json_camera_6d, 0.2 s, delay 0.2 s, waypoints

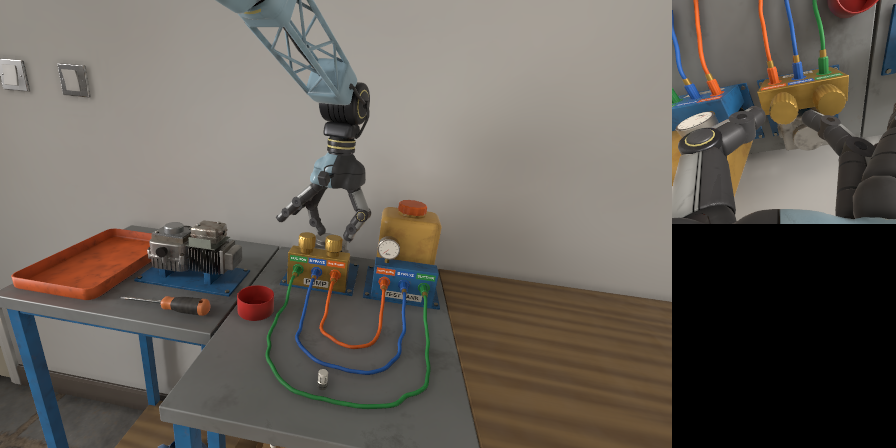R -3 12 816, -8 93 35, -92 -20 34, 45, tips 0 -35 176, 30 125 157, 0 33 178, -30 125 157. Camera 457, 8 -93 -35
{"arm": {"position": [-0.003, 0.012, 0.816], "rotation": [-0.394, 0.297, -0.870, -0.916, -0.205, 0.345], "gripper": 0.045, "thumb": [0.000, -0.035, 0.176], "index": [0.030, 0.125, 0.157], "middle": [0.000, 0.033, 0.178], "ring": [-0.030, 0.125, 0.157]}}

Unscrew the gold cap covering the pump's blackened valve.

{"arm": {"position": [-0.004, 0.013, 0.818], "rotation": [-0.904, 0.084, -0.420, -0.421, -0.351, 0.836], "gripper": 0.046, "thumb": [0.000, -0.036, 0.176], "index": [0.030, 0.125, 0.157], "middle": [0.000, 0.033, 0.177], "ring": [-0.030, 0.124, 0.157]}}
